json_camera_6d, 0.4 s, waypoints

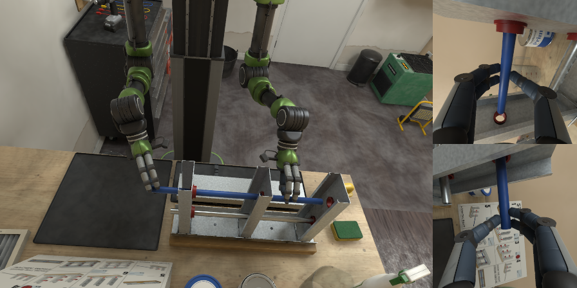R -177 120 723, 37 85 -36, 9 -42 -90, 11, tips 0 -14 145, 12 14 146, -12 14 147. L 209 154 744, -6 90 -42, -9 42 90, 12, tips 0 15 144, 12 -14 146, -12 -14 146. Base. Camera 1801, 10 -64 -76
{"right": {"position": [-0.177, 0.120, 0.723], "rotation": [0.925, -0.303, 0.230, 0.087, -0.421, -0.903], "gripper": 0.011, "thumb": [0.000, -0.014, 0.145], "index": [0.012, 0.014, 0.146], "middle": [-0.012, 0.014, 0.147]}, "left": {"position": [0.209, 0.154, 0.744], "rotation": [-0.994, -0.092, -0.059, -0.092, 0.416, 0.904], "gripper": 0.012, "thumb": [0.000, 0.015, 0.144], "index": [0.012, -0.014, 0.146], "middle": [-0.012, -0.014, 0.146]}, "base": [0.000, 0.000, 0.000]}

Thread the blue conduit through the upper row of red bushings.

{"right": {"position": [-0.141, 0.123, 0.725], "rotation": [0.924, -0.305, 0.230, 0.086, -0.421, -0.903], "gripper": 0.000, "thumb": [0.000, 0.003, 0.138], "index": [0.012, 0.001, 0.141], "middle": [-0.012, -0.004, 0.139]}, "left": {"position": [0.245, 0.157, 0.746], "rotation": [-0.994, -0.090, -0.059, -0.092, 0.416, 0.905], "gripper": 0.000, "thumb": [0.000, -0.002, 0.136], "index": [0.012, 0.000, 0.140], "middle": [-0.012, 0.001, 0.140]}, "base": [0.000, 0.000, 0.000]}
